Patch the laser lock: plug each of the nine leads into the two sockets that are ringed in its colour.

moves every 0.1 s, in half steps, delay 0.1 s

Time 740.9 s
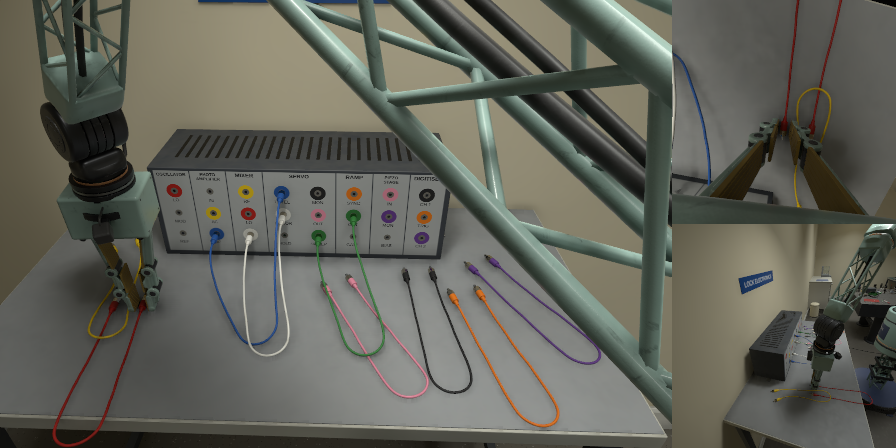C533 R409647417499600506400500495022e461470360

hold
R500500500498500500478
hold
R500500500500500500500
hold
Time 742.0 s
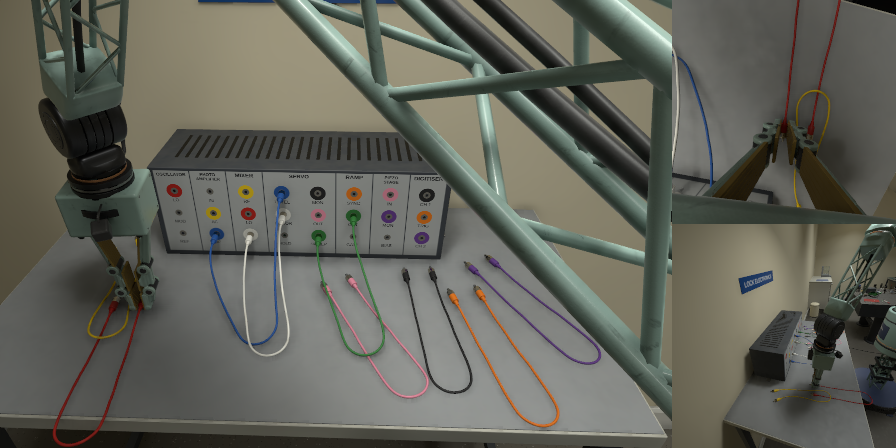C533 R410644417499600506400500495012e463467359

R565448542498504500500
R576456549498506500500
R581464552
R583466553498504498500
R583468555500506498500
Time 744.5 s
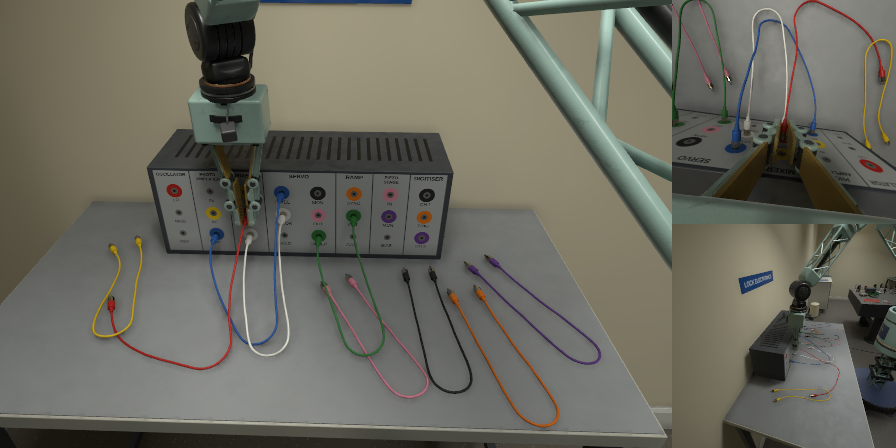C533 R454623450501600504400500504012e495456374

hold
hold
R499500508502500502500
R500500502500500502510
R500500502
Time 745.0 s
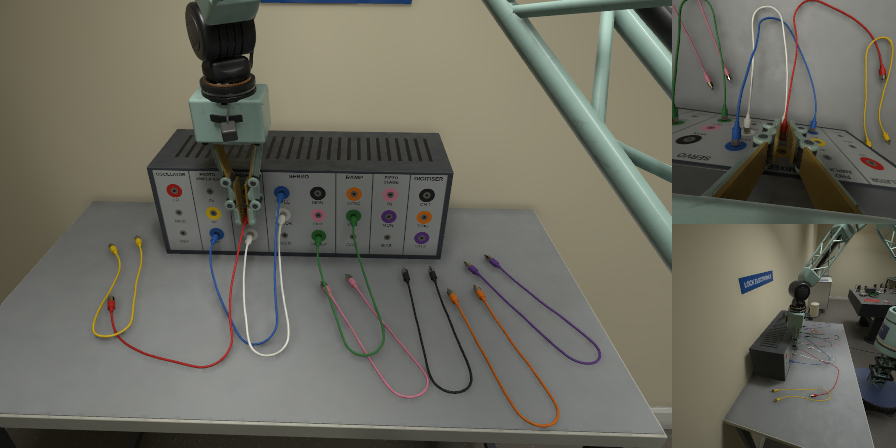C533 R454623451500600504400500504012e495456374

R500500502
hold
R500498498502500500507
R501486496
R495474493
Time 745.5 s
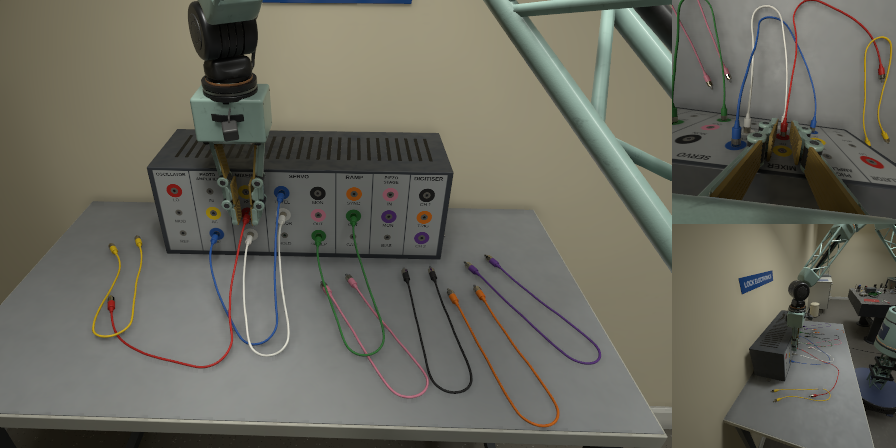C533 R454623451500600504400499504029e496455373

R475470492
R449480491498498498500
R420500492498492498500
R400520494500488498500
R389530496500486500500
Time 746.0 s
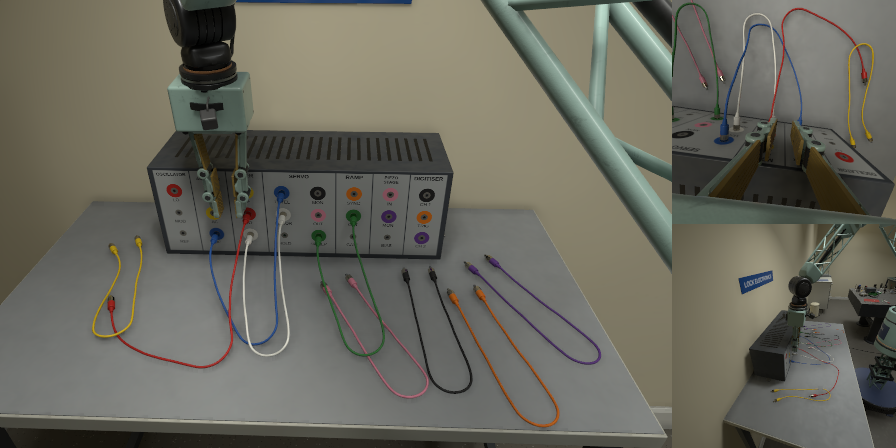C533 R444618449500600504400500501029e491455371

R387534496502486502500
R387534496502484502500
R387534496502484502500
R387534498502484502500
R391534500503486505500
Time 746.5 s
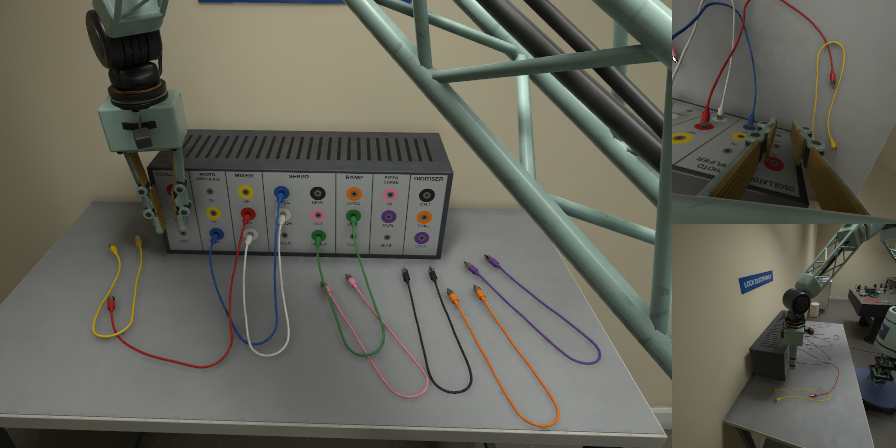C533 R415626448501600504401501488029e473471370

R397534513503486505500
R410534533503486505500
R441530560501486504500
R473526577501488504500
R493528576
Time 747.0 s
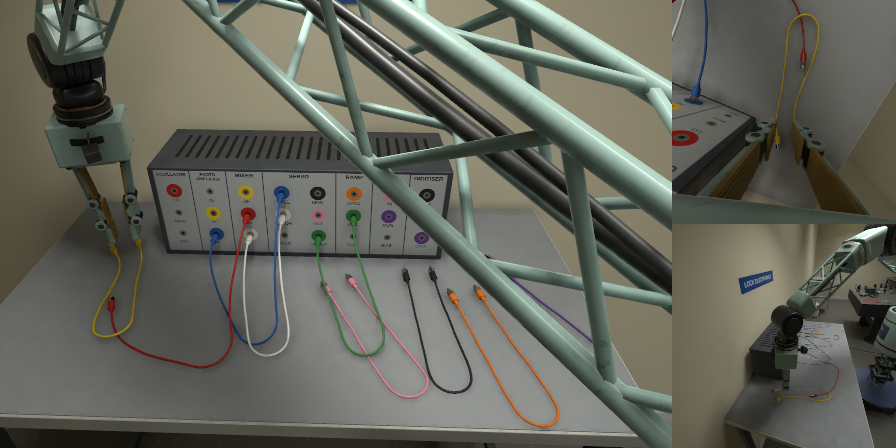C533 R390635456501600504403502474029e459500375

R500536559503496507500
R501534535
R504526517
R501514504
hold
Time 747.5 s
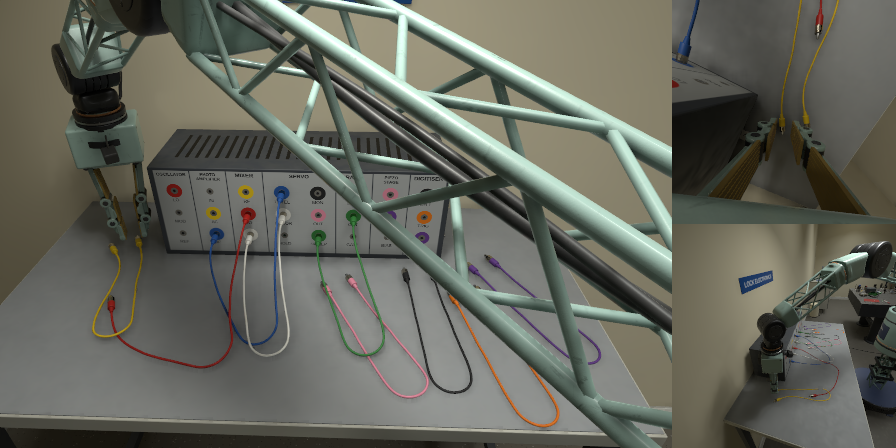C533 R389642466499600504404500472029e460510380

hold
hold
R502514500500504500500
R504524499500506498500
R504528499
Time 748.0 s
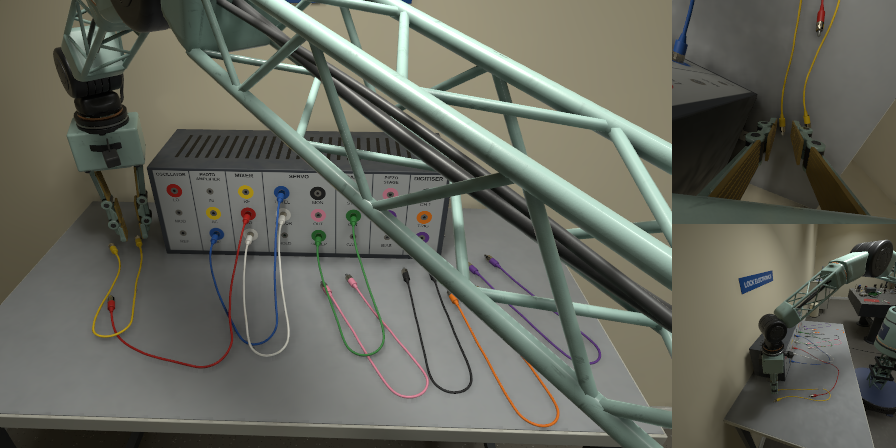C533 R389643466498600505404499473029e460510380

R502520498
R502510500
hold
hold
R500502500500502500471
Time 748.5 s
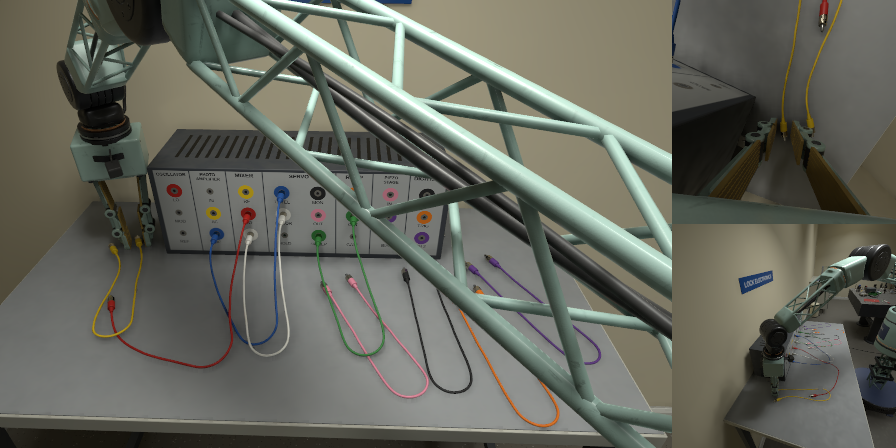C533 R390647466499600505403500474029e459512380

hold
hold
hold
hold
hold
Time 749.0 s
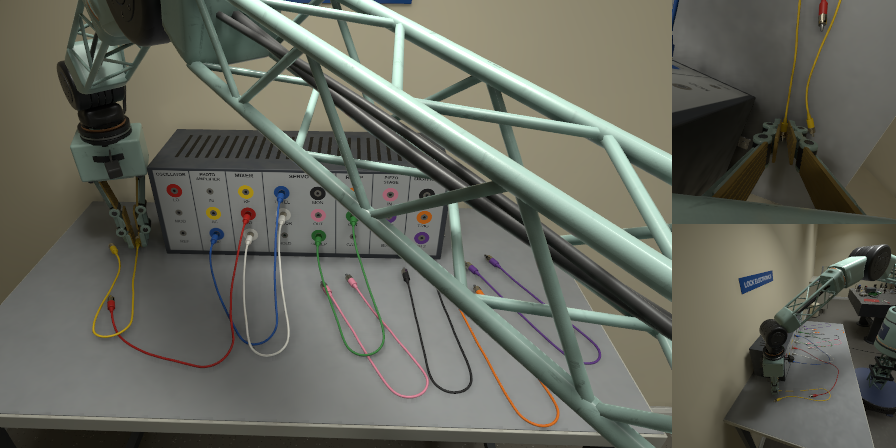C533 R390648466499600505403500475012e459512380

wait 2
R500486500
R499472494
R499456467
R500452443500504500500
R512452429500506500500
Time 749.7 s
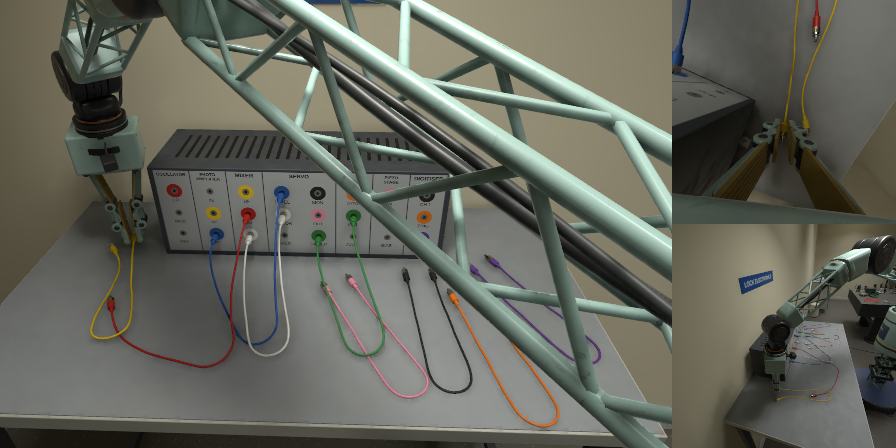C533 R390642462498600505403500475012e460506378

R530458432498508498500
R558460448496510497500
R584456464494514497500
R600454476494514499500
R603456485494514497500
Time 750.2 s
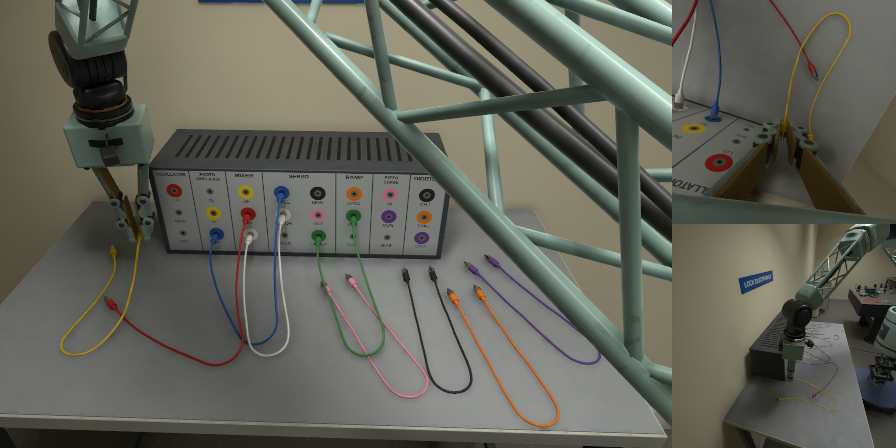C533 R404630448498600507401499485012e465479369

R606458493494514497500
R606458497495514495500
R607460499495514495500
R605460499497512495500
R603462501496512497500
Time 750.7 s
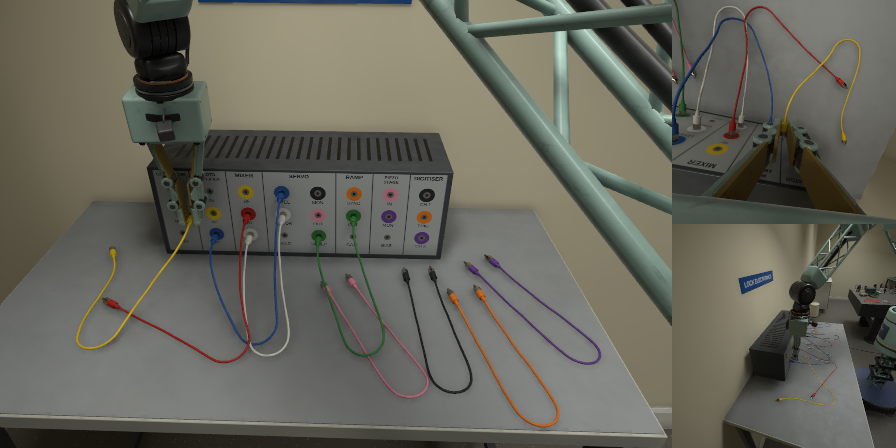C533 R431619446498600506400499497012e482459368

R597462500496510497500
R583468502497508495500
R566476506
R541488512
R518494517
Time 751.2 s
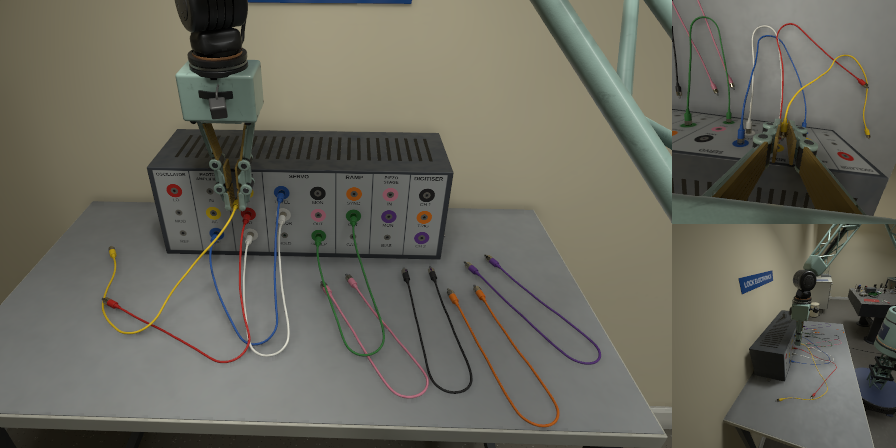C533 R453611446499600505400499504012e497447367

hold
hold
R500500500502500500500
hold
hold
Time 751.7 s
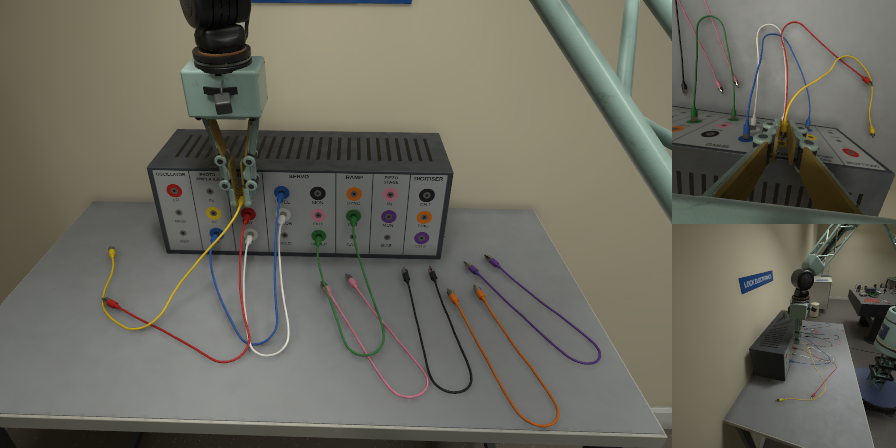C533 R454610448500600504400500504012e497448368

R501500506
R501500510
R500502512
R500502512
R502500516502500500500
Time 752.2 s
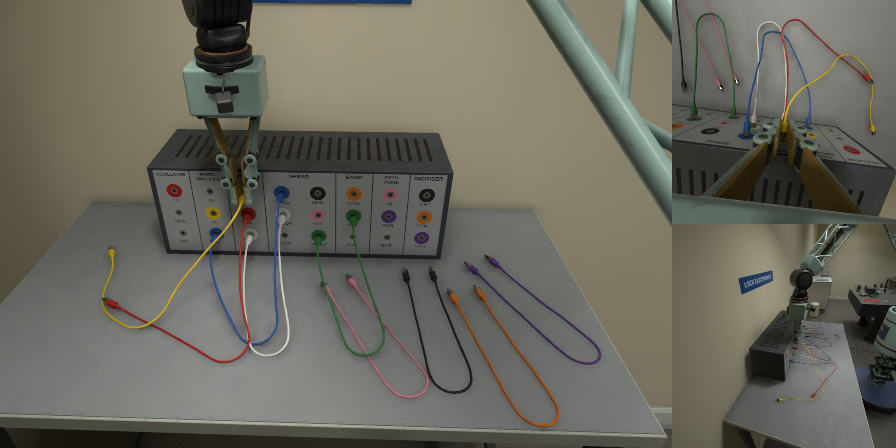C533 R454611449500600504400500504012e498448369

R501500520
R501500520504500501500
R501500520
R500500516
hold
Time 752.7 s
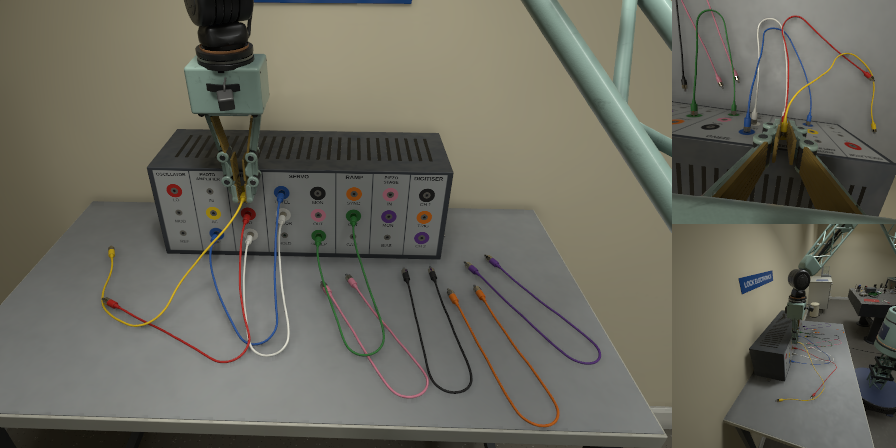C533 R454610451500600504400500504012e498450370

R500500514506500501500
hold
hold
R499500508502500500500
R500500502500500500510
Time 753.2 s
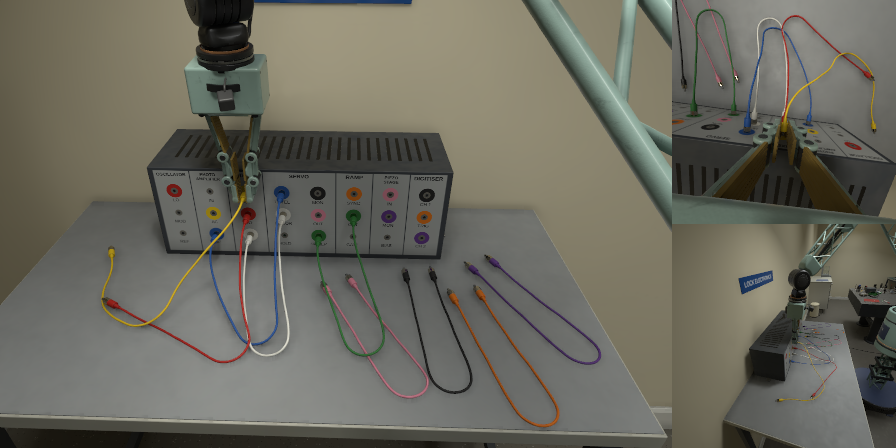C533 R454610451500600504400500504012e498450370

hold
hold
hold
hold
hold
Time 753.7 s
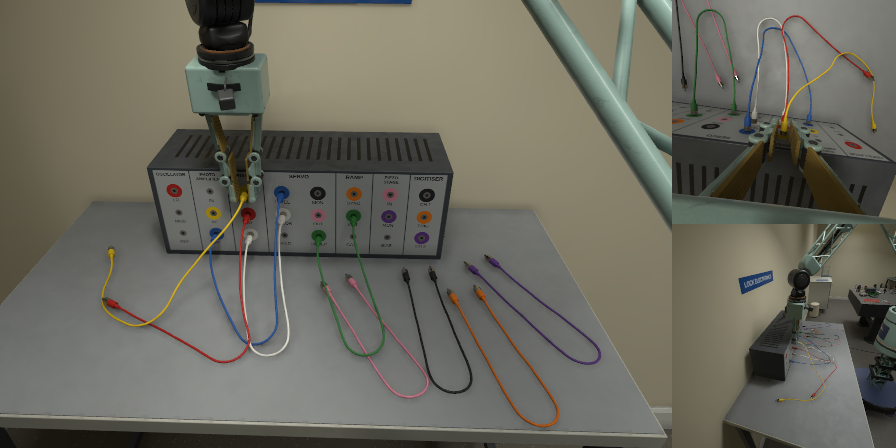C533 R454610452500600504400500504022e498450370

R500498500
R501488496
R497474493
R477468491
R453476489500498500500
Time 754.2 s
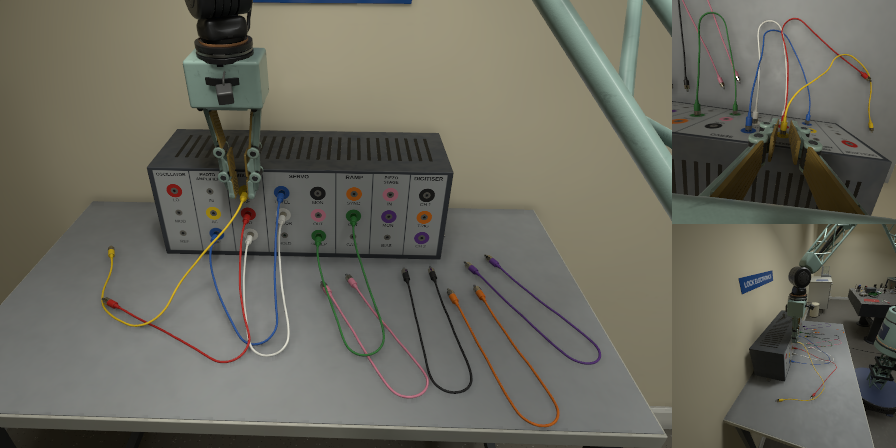C533 R453607451500600505400500504022e498448368

R425498491500492500500
R404518492500486500500
R394534495500484500500
R394542495500482500500
R395546497502482502500
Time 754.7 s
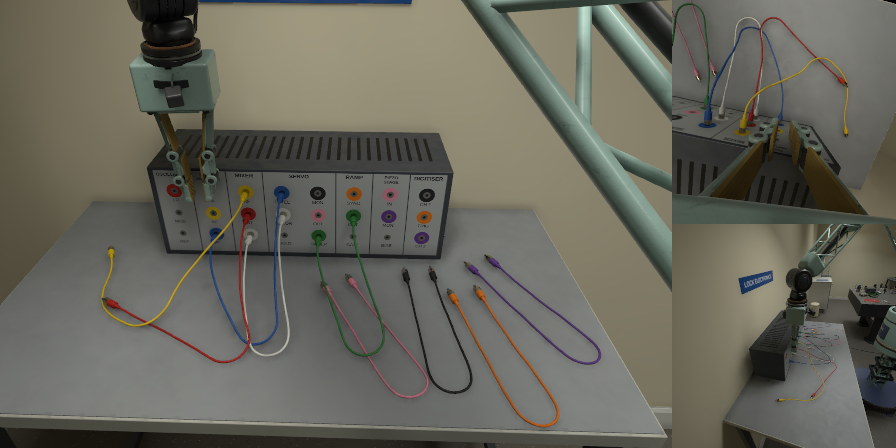C533 R431609449500600504400501494022e487454367

R395550499502482502500
R397550499502480502500
R397550499501480504500
R397552501503482505500
R396550503503482505500
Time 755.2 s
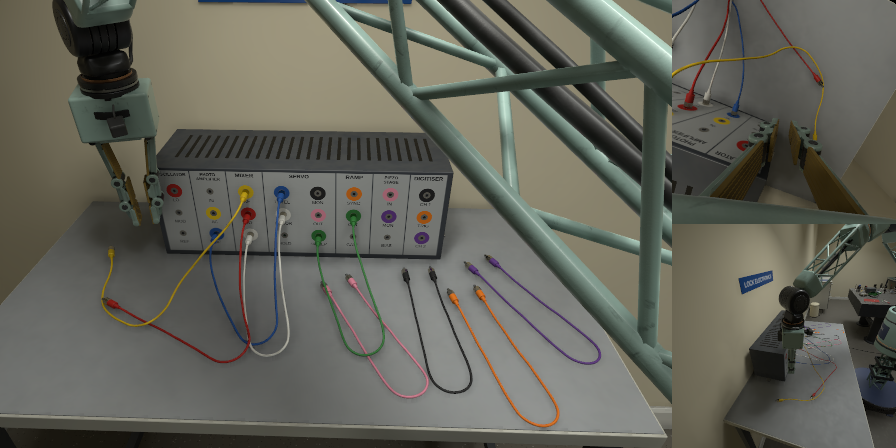C533 R404622448500600503403501477022e469473369

R402550506503482505500
R411548511503484505500
R431542518503486505500
R450536525501490504500
R475536533
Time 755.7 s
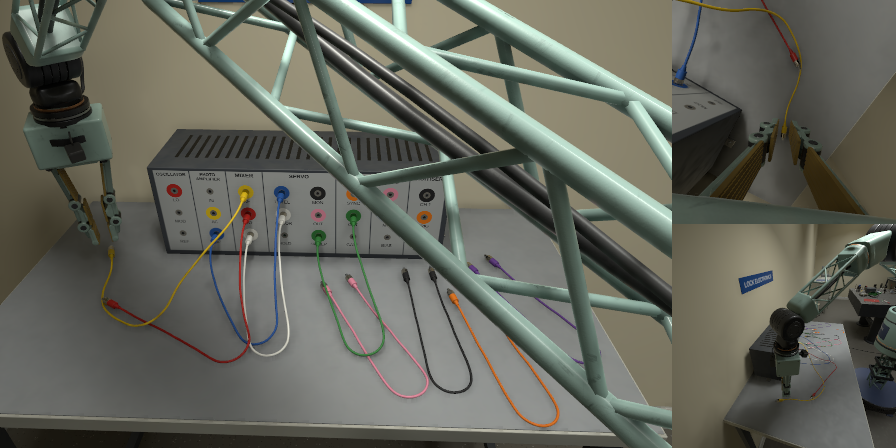C533 R381634451500600504407501463022e455496370

R493542535501498504500
R502538525
R503526510
R502512502504500503500
hold
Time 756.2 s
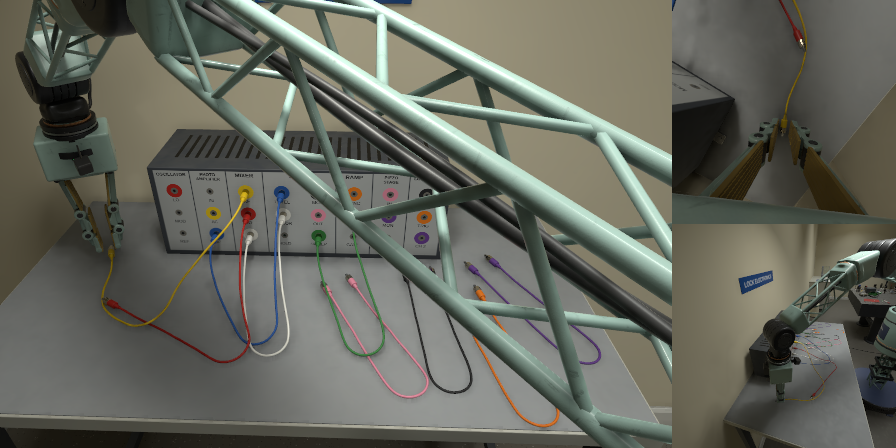C533 R379642456498600504408500462022e454509374

hold
hold
R500512500
R500522498500502500500
R500528498
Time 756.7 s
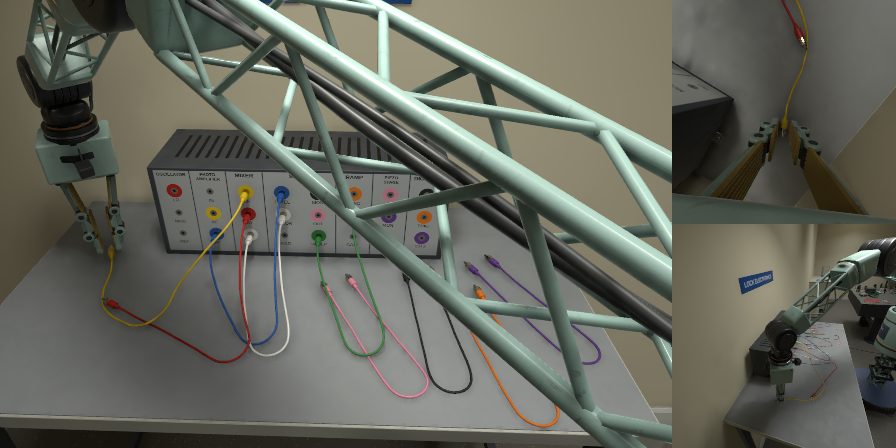C533 R380644456498600505408500462022e454508374

R500520500500502500500
R500510500
hold
R500500500500500500478
hold
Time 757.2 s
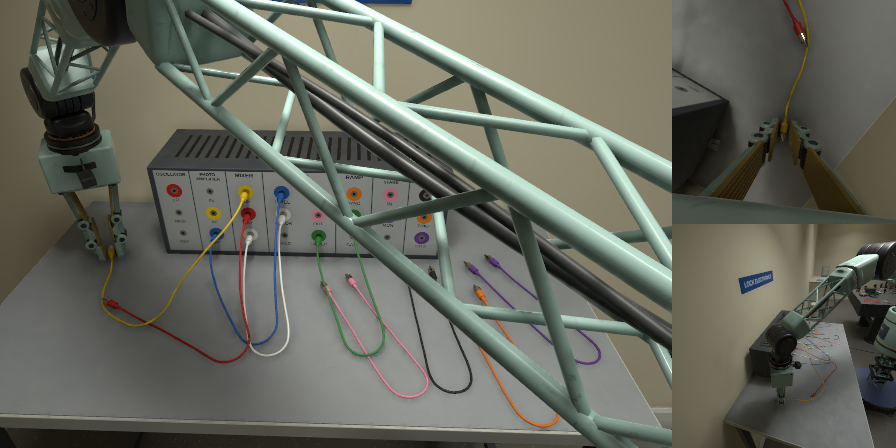C533 R380647456498600505407500463022e453511374

hold
hold
hold
hold
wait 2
R500486500
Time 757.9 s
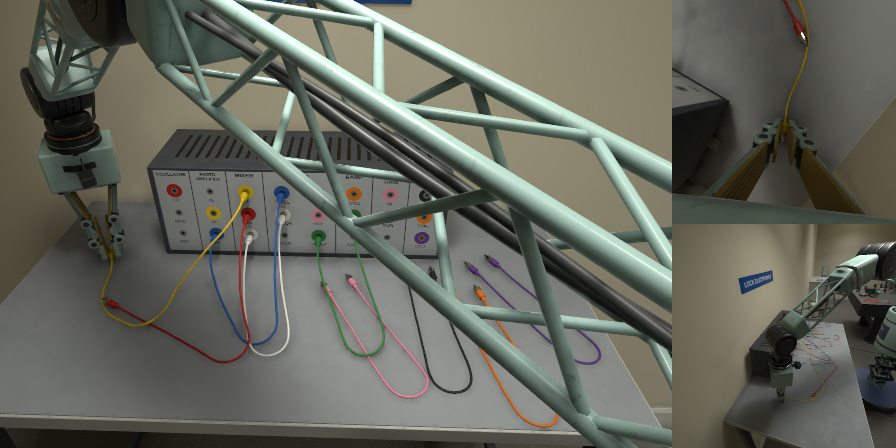C533 R380648456498600505407500463012e453511374

R500470500
R500442500
R500422498500502500500
R501408494498508500500
R499406490498512498500
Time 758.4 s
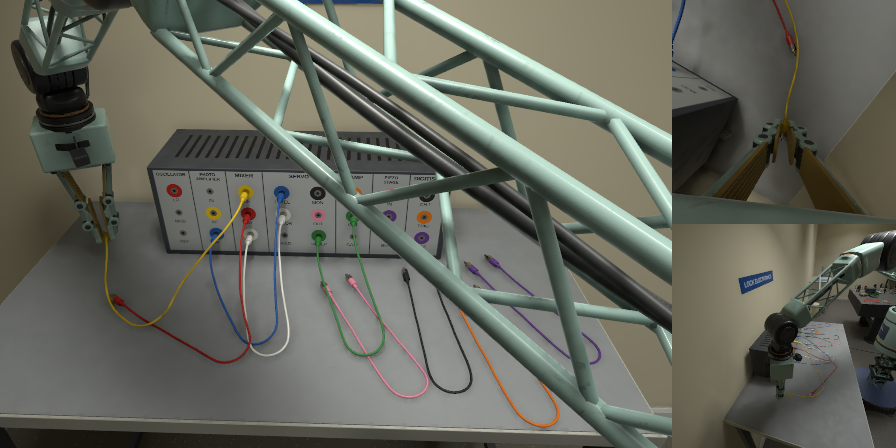C533 R380634456497600506407500464012e455503373

R499428482498512498500
R502450472498512498500
R521476467498510500500
R545494468498512500500
R574502476498514500500
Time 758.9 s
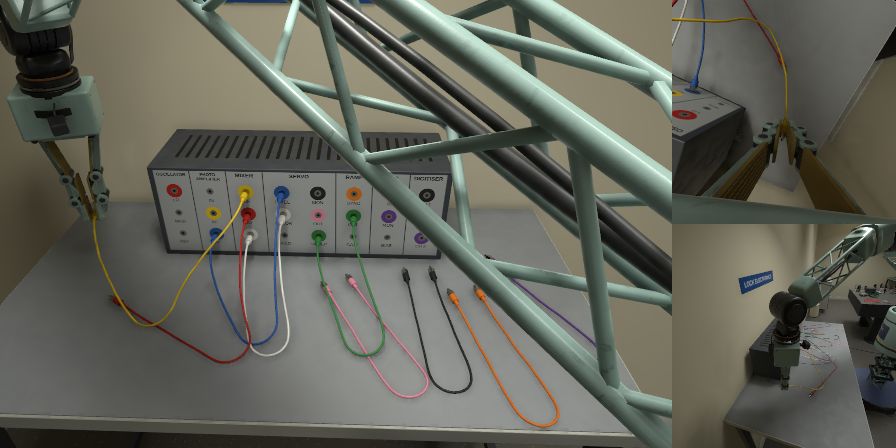C533 R382620449498600506403500474012e457488367

R595504486498518500500
R608504494496518499500
R609504498496520497500
R607506497497520495500
R607504497497520495500
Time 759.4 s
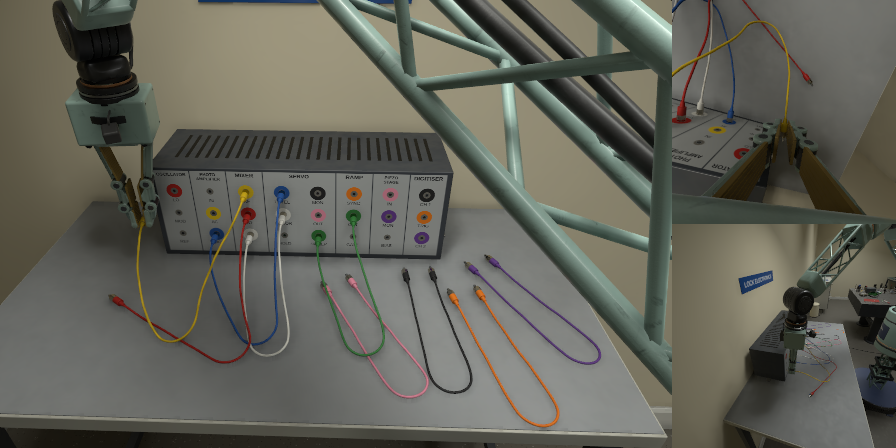C533 R408622447498600506400498491012e470470367

R604504497498516498500
R597504498498514498500
R581504502499510496500
R562504503497506495500
R537502509
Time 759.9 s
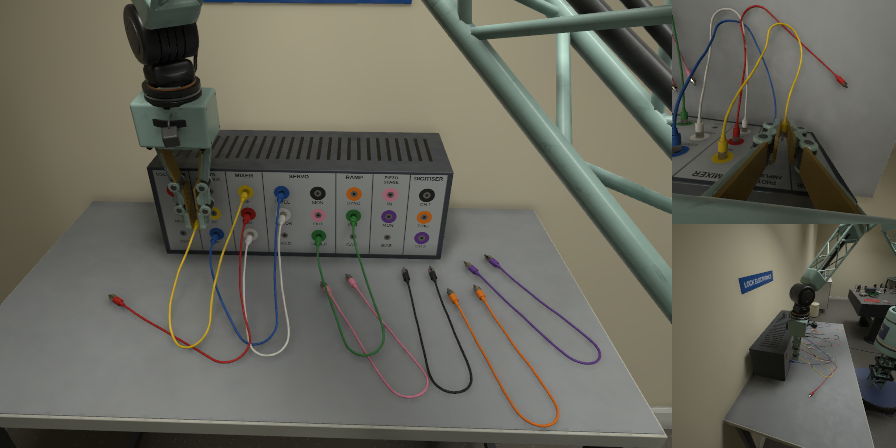C533 R433623446499600505400498503012e483460369

R516500514
hold
R499502504
hold
R500498500502500500500
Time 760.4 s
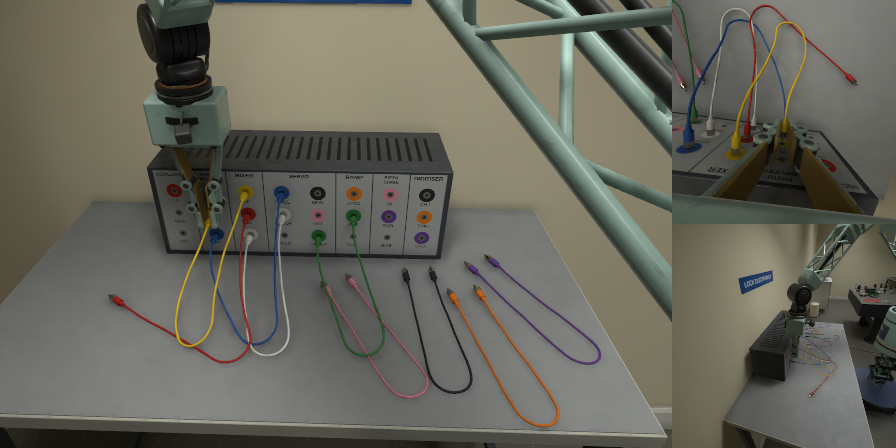C533 R436623448500600504400500504012e485460371

hold
hold
R499502504
R499502510
R500500514
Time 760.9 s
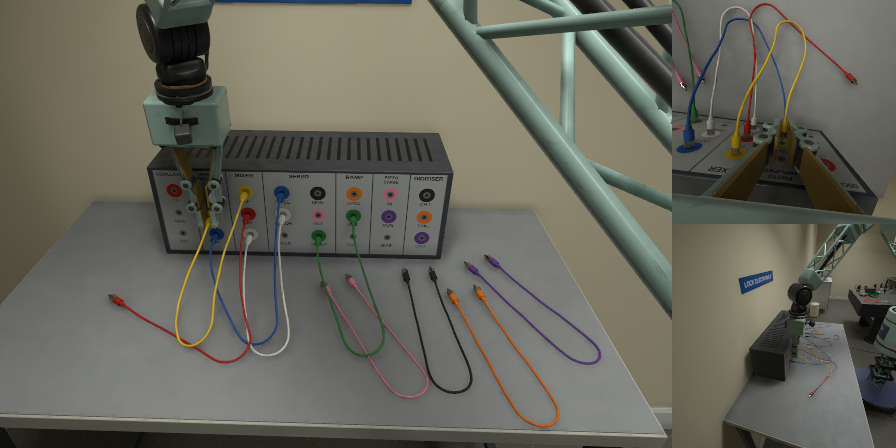C533 R436623449500600505400500504012e485460371

R500500514
R500500514
R499500518504500501500
R499500520
R499500522
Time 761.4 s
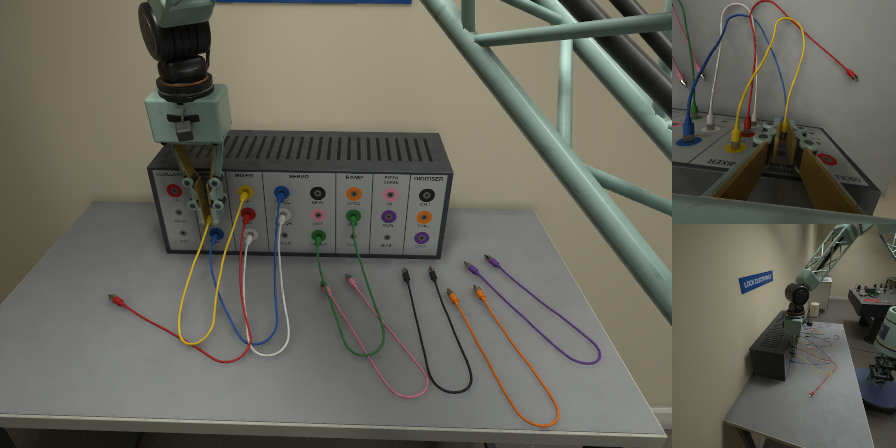C533 R436623451501600504400500504012e485462373

R499500518
hold
R500500514506500501500
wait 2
R499500508502500500500
R500500502500500500510
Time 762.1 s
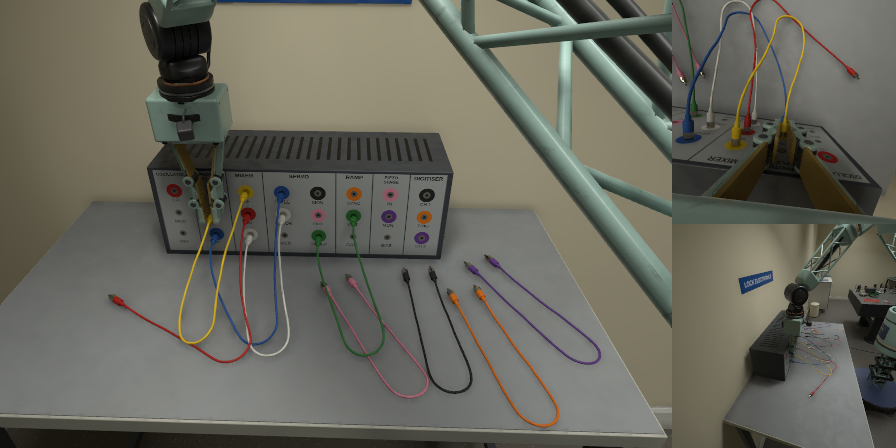C533 R436623452500600504400500504012e485463373

R500500502
hold
R500500500
R500498500
R501488496
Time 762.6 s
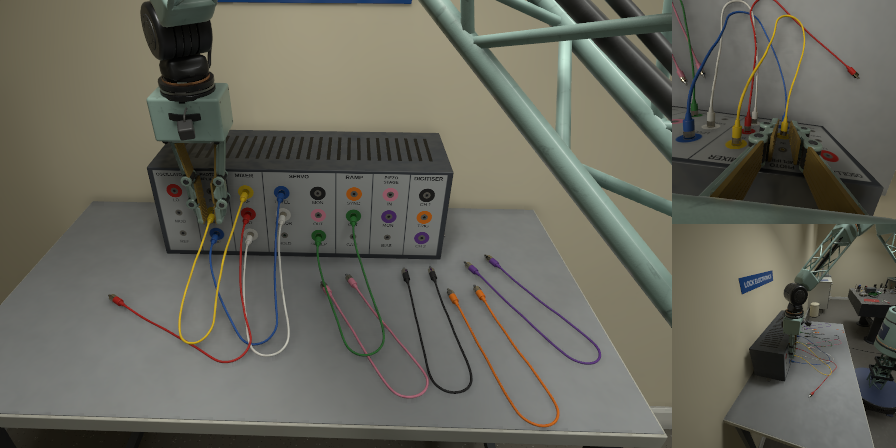C533 R436623452500600504400500504022e486463373

R497476492
R488468482500496500500
R476468472500490500500
R463482464500480500500
R455502459500470500500
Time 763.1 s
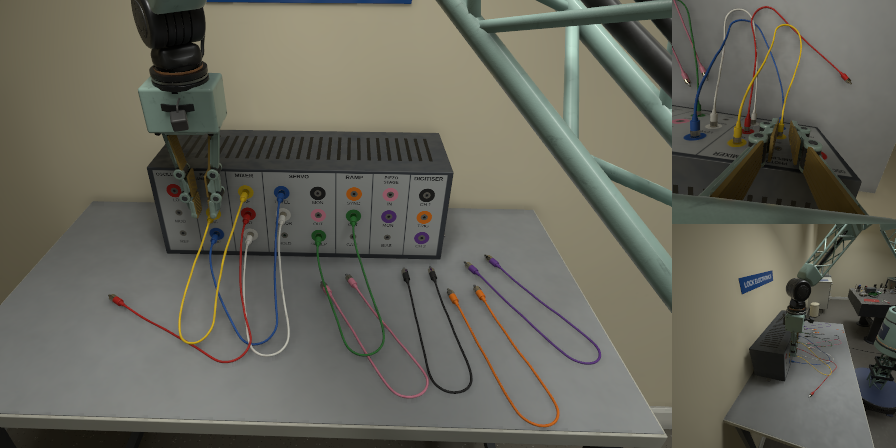C533 R434617449500600505400500500022e485458369

R453518461500466500500
R453522463500464500500
R455524463500464500500
R457528463498464500500
R457530465498464502500
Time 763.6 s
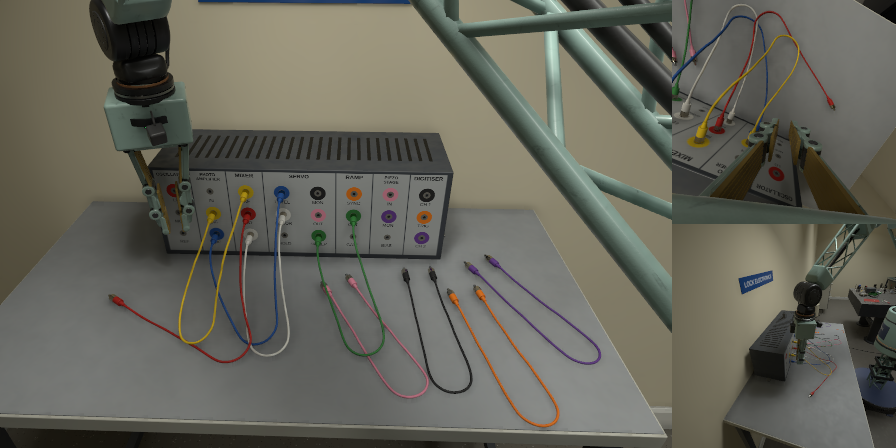C533 R422620439499600505405501470022e478458364

R456528467500464502500
R455530465500464502500
R457530465500464502500
R458532468500464502500
R458532468500464502500
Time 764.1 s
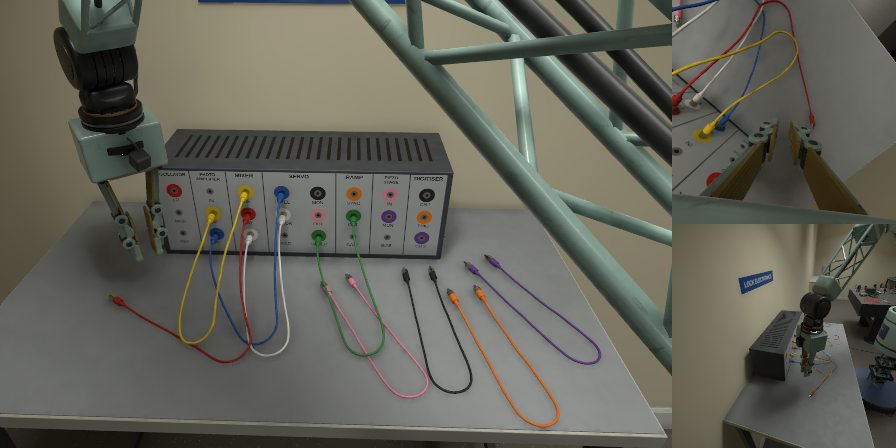C533 R409629429497600504422500438022e468464361

R456532467500466502500
R458534468500470502500
R464538470500478502500
R469536475500486502500
R480530485
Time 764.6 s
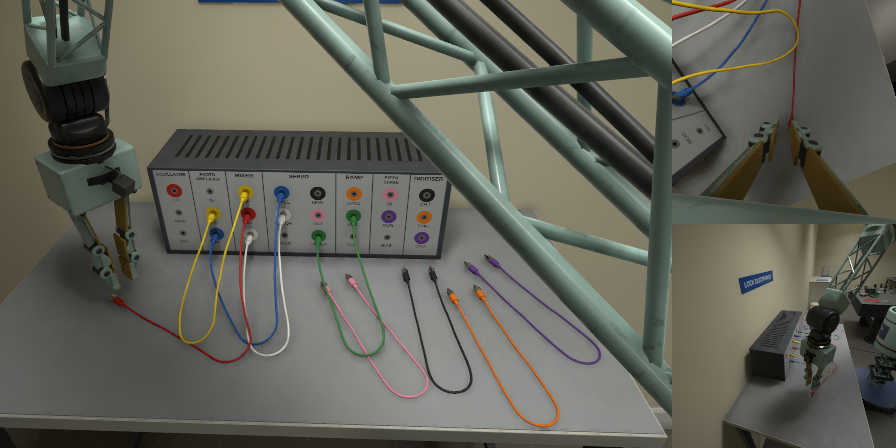C533 R399637421496600503440500420022e461470359

R491522495
hold
R502502500
hold
hold
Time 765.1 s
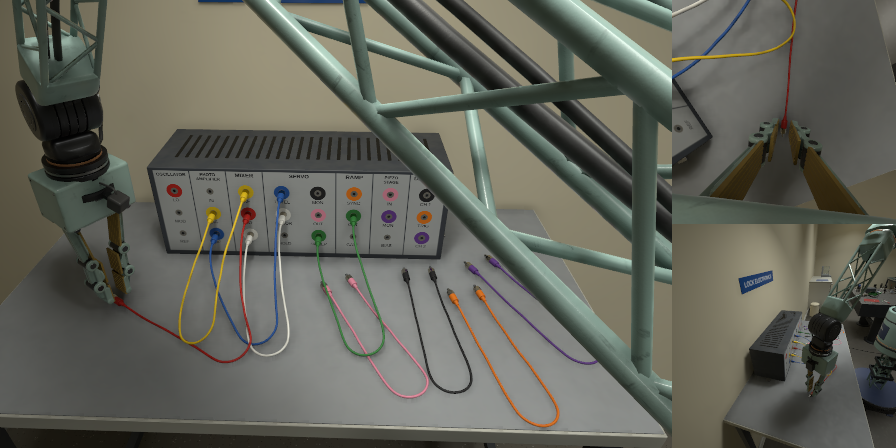C533 R397642419496600503442500419022e459473359

R500512502
R500524500
R498528500
R498522500
hold
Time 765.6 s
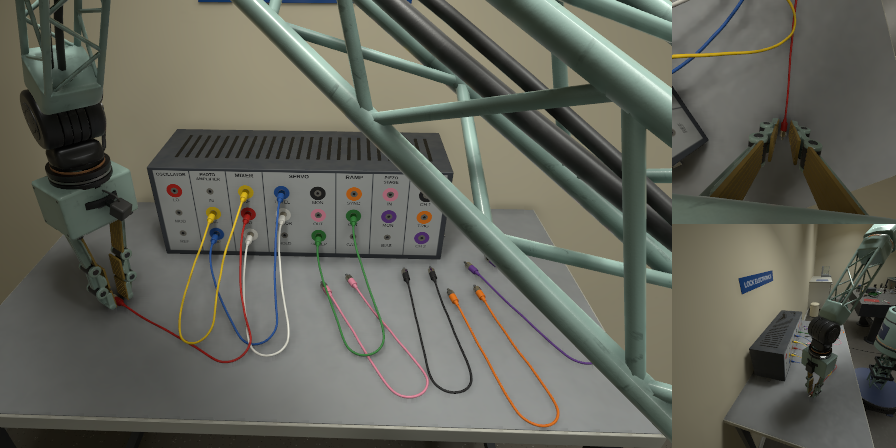C533 R397646419496600502442499419022e458475360

R500504500
hold
R500500500502500500478
hold
hold
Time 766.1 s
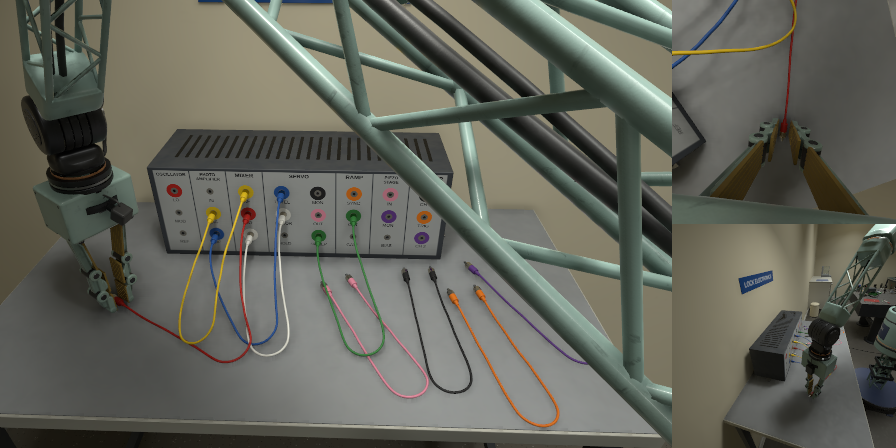C533 R397647419495600503442500419019e457476360

hold
hold
hold
R502488500
R505474505
R514456516498510500500
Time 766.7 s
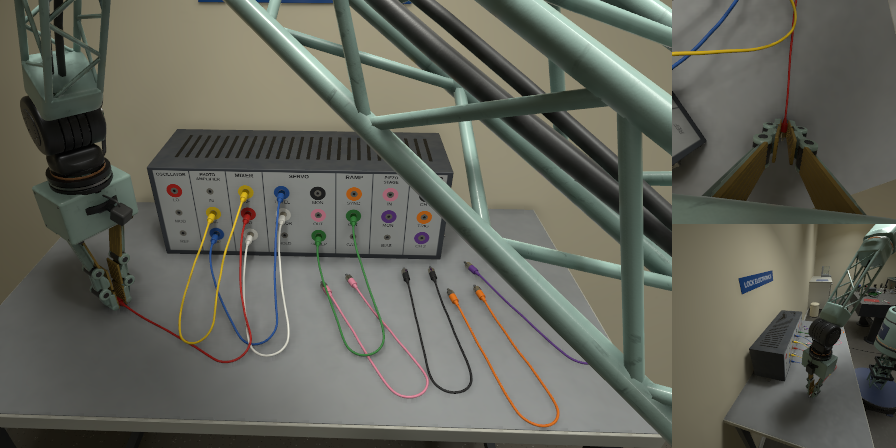C533 R397647419495600504442500419012e458475360

R522452528498522500500
R526452532498532500500
R524456532500536498500
R524462532500538498500
R524462532500538498500
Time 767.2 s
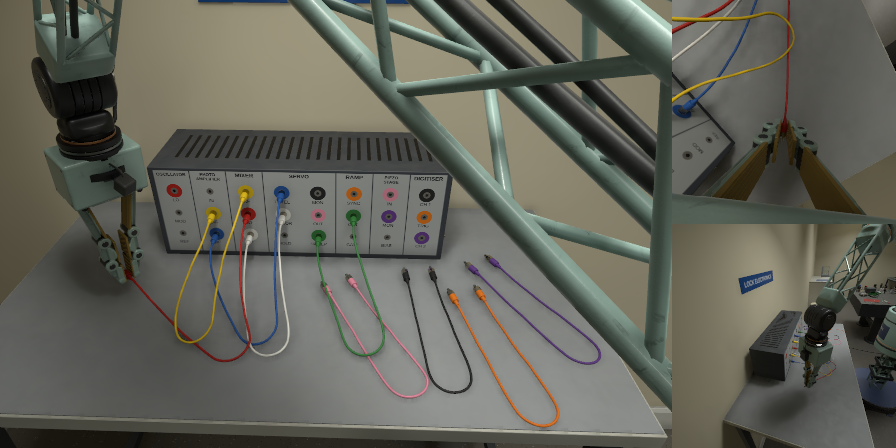C533 R402635425496600504426499433012e464468361

R526462530500538500500
R526464530500538498500
R526464532500536498500
R523462534500536498500
R524462532500538500500
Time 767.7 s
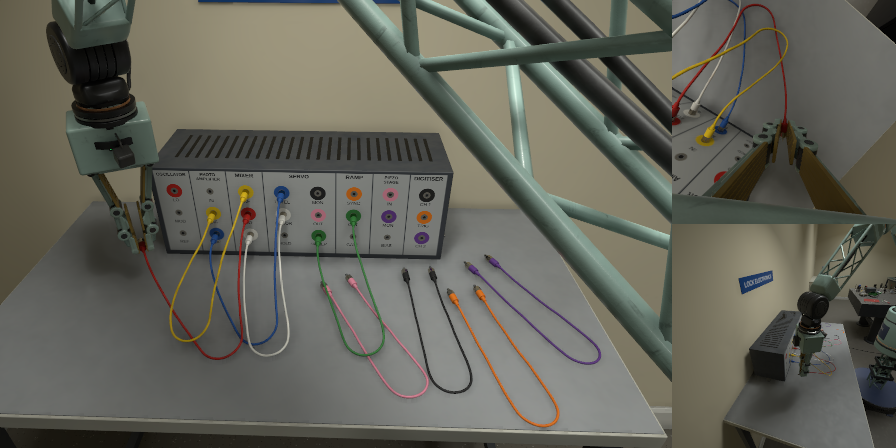C533 R409625434498600505407500462012e470464362

R526462532500538500500
R526466532500536500500
R524466532500534498500
R524466532500526498500
R523466534500518498500
